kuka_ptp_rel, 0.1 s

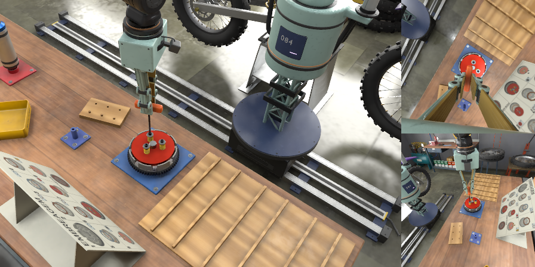R joints 5 45 84 0 51 61, 916 -71 220, 0 0 -100, 91 41 0, 16. Torso joints 167. Base. Camera 1454 472 960, -55 -37 -75, -61 79 6

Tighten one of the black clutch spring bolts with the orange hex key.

PTP_REL {A1 0.00, A2 -0.03, A3 0.03, A4 0.04, A5 0.00, A6 -8.76}
GRIP(1.3)
